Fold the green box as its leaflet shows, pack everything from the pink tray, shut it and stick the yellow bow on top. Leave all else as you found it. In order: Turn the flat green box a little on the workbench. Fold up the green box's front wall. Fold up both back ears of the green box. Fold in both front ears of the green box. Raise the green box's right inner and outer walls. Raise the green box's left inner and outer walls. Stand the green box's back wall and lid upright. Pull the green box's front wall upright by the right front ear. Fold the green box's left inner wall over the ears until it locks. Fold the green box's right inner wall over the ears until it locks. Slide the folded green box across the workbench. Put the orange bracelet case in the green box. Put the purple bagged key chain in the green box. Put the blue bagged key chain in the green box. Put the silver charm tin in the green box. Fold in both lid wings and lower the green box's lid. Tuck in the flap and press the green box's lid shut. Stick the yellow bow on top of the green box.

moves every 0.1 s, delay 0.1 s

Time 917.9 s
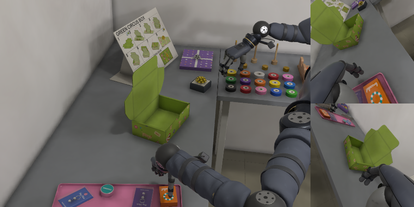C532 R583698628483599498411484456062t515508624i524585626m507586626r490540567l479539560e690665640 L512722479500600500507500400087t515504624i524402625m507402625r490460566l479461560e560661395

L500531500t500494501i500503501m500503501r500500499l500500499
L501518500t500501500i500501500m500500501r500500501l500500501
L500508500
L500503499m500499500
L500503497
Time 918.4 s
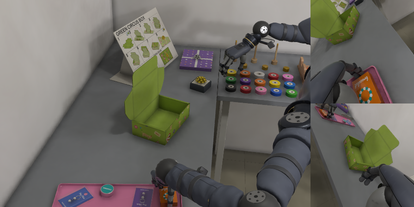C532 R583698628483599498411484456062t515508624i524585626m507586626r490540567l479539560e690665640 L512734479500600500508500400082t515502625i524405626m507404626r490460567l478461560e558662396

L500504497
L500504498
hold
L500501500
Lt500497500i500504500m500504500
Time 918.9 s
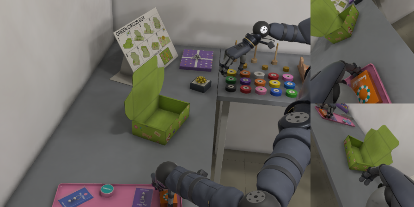C532 R583698628483599498411484456062t515508624i524585626m507586626r490540567l479539560e690665640 L512736478500600500508500400083t515502625i524404626m507404626r490460567l478461560e558662396

Lt500490500i500511500m500511500
Lt500490500m500511500
Lt500499500i500501500m500501500r500500499l501500499
Lt500494500i499500500m500500499r500500498l501500498
Lt501488500i499503500m500502499r500500497l501500497
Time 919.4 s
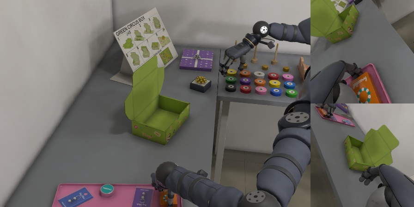C532 R583698628483599498411484456062t515508624i524585626m507586626r490540567l479539560e690665640 L512736478500600500508500400073t515498625i524410625m507409626r490460566l479461559e558662396

Lt501486500i500505500m499505499r500500497
Lt501486500i500509500m499509499r500500497l501500497
Li500510500m500510499r500500497
Lt500486500r500500497l500500498
Lm500508500r500500497l500500498
Lr500500497l500500498
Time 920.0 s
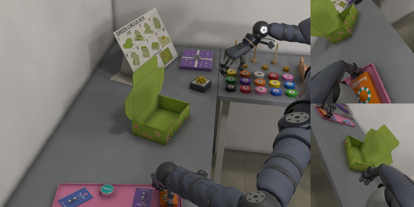C532 R583698628483599498411484456062t515508624i524585626m507586626r490540567l479539560e690665640 L512736478500600500508500400069t515496625i524412625m507411625r490460561l479461555e558662396

hold
Lr500499498l500499498
hold
L500496500
L500478500r499499499l500499499
L500459501
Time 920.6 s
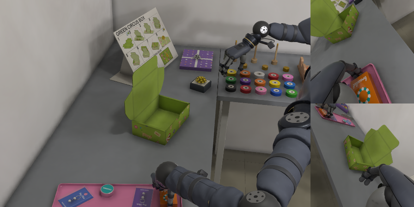C532 R583698628483599498411484456062t515508624i524585626m507586626r490540567l479539560e690665640 L512734478500600500508500400069t515496625i524412625m506411625r490459558l479460552e559662396

L501452504500499500500
L500455509500497500500r500499499l500499499
L497465522500493500500
L496475536500489500500
L494486551499485500500r500498499
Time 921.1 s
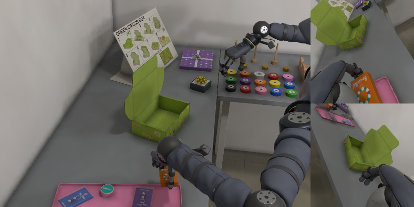C532 R583698627483599498411484456062t515508624i524585626m507586626r490540567l479539560e690665640 L511714483500600500513500401069t515496625i524412625m506411625r490458556l478458551e559661396

L494495562500482500500e456506534
L493499567500480500500e452503543
L493500568500479500500
L493500569500479500500
L493501569501479500500
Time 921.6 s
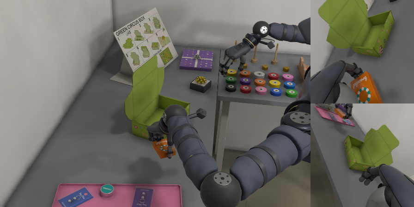C532 R583698628483599498411484457062t515508624i524585626m507586626r490540567l479539560e690665640 L507710518500600499548499412069t515496625i524412625m506411625r490457556l478458551e532664422

L493501569501478501500
L493501568500478501500
L493500568500479501500e480498579
Re500500500 L493502567500480501500
L494506562500481501500
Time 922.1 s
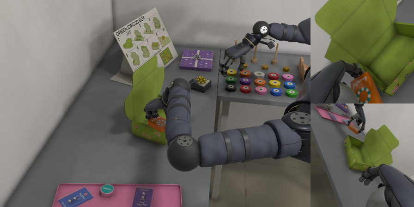C532 R583698628483599498411484456062t515508624i524585626m507586626r490540567l479539560e690666640 L503710555500600500577500437069t515496625i524412625m506411625r490457556l478458551e518664462

L495512553500483500500
L496528533500489500500
L497540514
L499546502
L499543498
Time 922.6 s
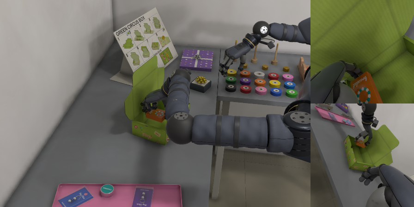C532 R583698628483599498411484456062t515508624i524585626m507586626r490540567l479539560e690665640 L501722574500600500588500453069t515496625i524412625m506411625r490457556l478458551e520672481

L500534499
L500524500500499500500
L500513500
L500504499
hold
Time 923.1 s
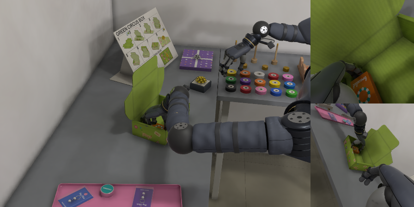C532 R583698628483599498411484456062t515508624i524585626m507586626r490540567l479539560e690665640 L501736574500600500589500454069t515496625i524412625m506411625r490457556l478458551e521678481

hold
hold
Lt500489500i500506500m500505500
Lt500496500i500502500m500502500
Lt500501500i500499500m500499500
Lt500502500i500498500m500498500
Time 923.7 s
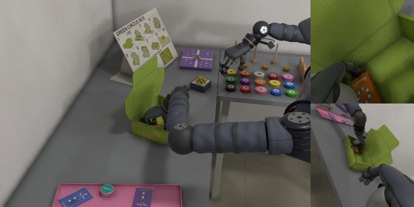C532 R583698628483599498411484456062t515508624i524585626m506586626r490540567l479539560e690665640 L501736574500600500589500454071t515497624i524411625m507410625r490457556l478458551e521678481

Lt500503500i500497500m500497500
Lt500504500i500496500m500496500
Lt500504500i500494500m500495500r500502504l500502504
Lt500502500i500496500r500501503l500501503
Lr500502507l501502506
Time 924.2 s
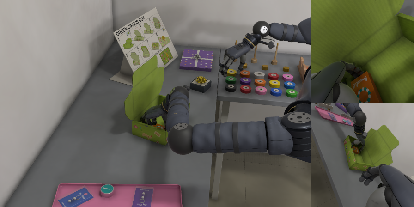C532 R583698628483599498411484456062t515508624i524585626m507586626r490540567l479539560e690665640 L501736574500600500589500454083t515502624i524405625m507405625r490458558l478459553e521678481

Lr500501504
L500499500r500500504l500500503
L500491500r500500502l500500502e498491499
L500480500r500500502l500500502
L500466500
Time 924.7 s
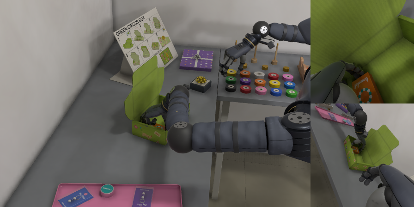C532 R583698628483599498411484456062t515508624i524585626m507586626r490540567l479539560e690665640 L501733574500600500589500454083t515502624i524404625m507404625r490459564l478460558e521677481

L500456499r500500502
L499453495r500501501
L499459487500499500500t500499500i500501500r500501501l501501501
L496475469500497500500m500501500r500501501e496486473
Re500499500 L494491451500494500500m499500500e496492456
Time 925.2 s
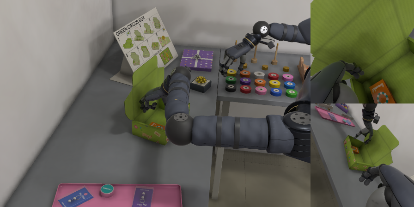C532 R583698628483598498411484456062t515508624i524585626m506586626r490540567l479539560e690665640 L501712570500600500589500455082t515502624i524405625m507404625r490460566l479461559e519667478

L492501439500493500500m500501500e499499447
L492505436499493500500i500501500e503503443
L492504437500493500500m500502500e507499443
Re500503500 L493505436500493499500m499500500
L493504436499493499500t500495501i500503501m500502500r500500499l500500499
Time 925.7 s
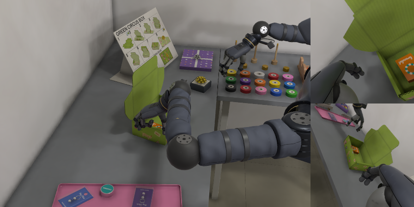C532 R583698628483599497411484457062t515508624i524585626m507586626r490540567l479539560e690666640 L497713534500600500595500468080t515501624i524406625m506405625r490460566l479461560e521665444

L493504436499493500500t500499500i500501500m500500499r499500500l500499500
L493506436500493500500t500495500i500503500m500502500r500500499l500499499
L492505437500493500500t500500499i500500499r500500501l500500501
L492505437499493499500t500497500i500501500m500503500r500500499l500500499
L493505437499493499500t500501500m500501500r500500501l500500501
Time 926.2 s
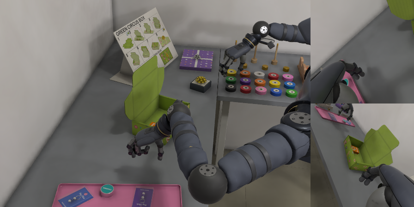C532 R583698628483599498411484456062t515508624i524585626m507586626r490540567l479539560e690665640 L493715503500600500598500479074t515497624i524409625m506407625r490460566l479461560e532665421

L493505436500493500500
L493504440500493500500
L496502463i500499500
L498501488
hold
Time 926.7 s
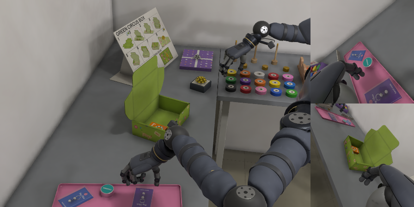C532 R583698627483599498411484456062t515508624i524585626m507586626r490540567l479539560e690665640 L490717477500600500599500489075t515498625i524408625m506408625r490460567l478461560e551663401

L500500501r500500499
L500502500
L501515502
L501530505
L500534505500501500500
